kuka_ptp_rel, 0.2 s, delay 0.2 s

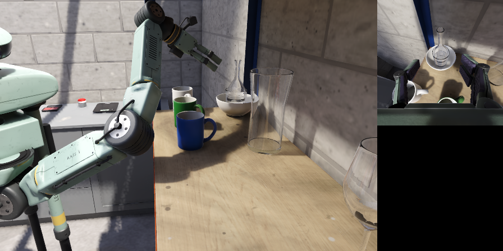R joints -33 113 -47 77 -117 99 42, 445 589 212, 36 73 -58, 89 -46 -2, 90. Torso joints 606. Camera 969 -200 352, -57 74 -37, 79 61 -1

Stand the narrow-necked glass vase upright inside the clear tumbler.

PTP_REL {A1 0.04, A2 0.02, A3 0.05, A4 0.07, A5 0.03, A6 0.05, A7 0.03}
